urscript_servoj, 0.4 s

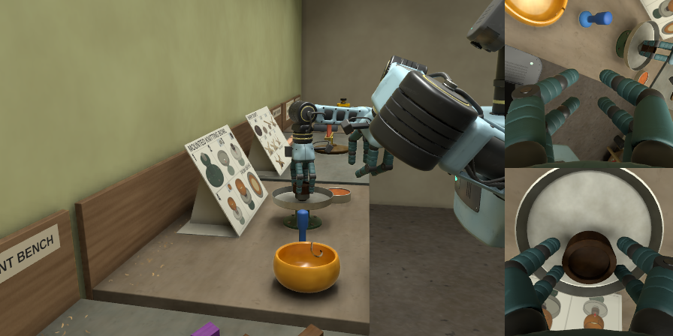R joints 87 64 -80 96 -90 98 104, 490 -333 119, 0 0 -100, -31 95 1, 61, tips 18 -39 131, 19 38 131, -19 39 131, -19 -38 131. L joints 117 40 -81 133 -76 69 39, 323 -12 263, 27 -46 -85, 42 -74 53, 22, tips 18 19 131, 19 -19 132, -19 -19 131, -19 19 131. Torso joints 674. Camera 353 933 482, 22 -95 -23, -98 -22 -2
servoj([1.5185, 1.1093, -1.3896, 1.6729, -1.5774, 1.7043, 1.8209]) # right
rq_move(117) # right
set_thumb([0.018, -0.039, 0.131]) # right
set_index([0.019, 0.038, 0.131]) # right
set_middle([-0.019, 0.039, 0.131]) # right
set_ring([-0.019, -0.038, 0.131]) # right
servoj([2.0503, 0.7033, -1.4089, 2.3293, -1.3298, 1.2035, 0.6788]) # left
rq_move(206) # left
set_thumb([0.018, 0.019, 0.131]) # left
set_index([0.019, -0.019, 0.132]) # left
set_middle([-0.019, -0.019, 0.131]) # left
set_ring([-0.019, 0.019, 0.131]) # left
set_torso([0.674])

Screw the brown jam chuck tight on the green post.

servoj([1.5116, 1.1065, -1.3807, 1.6733, -1.5824, 1.7084, 0.7183]) # right
rq_move(116) # right
set_thumb([0.018, -0.038, 0.131]) # right
set_middle([-0.019, 0.038, 0.131]) # right
set_thumb([0.018, 0.020, 0.131]) # left
set_ring([-0.019, 0.020, 0.131]) # left
